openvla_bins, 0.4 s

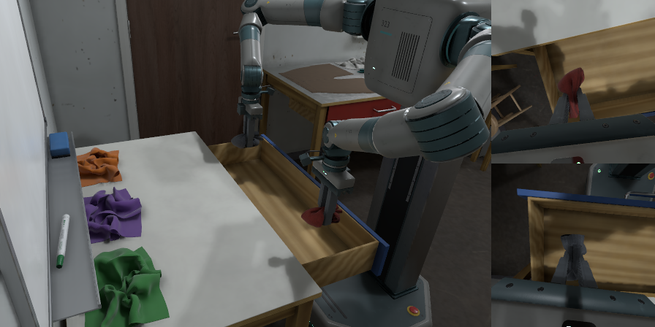R 9 -83 1468, -5 87 49, 36 47 -80, 20. L 222 153 1071, -5 87 49, -37 -47 80, 18. Base. Camera 1469, 5 -87 -49

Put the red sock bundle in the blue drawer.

138 132 159 128 122 124 39 148 140 147 129 122 125 36 128 128 128
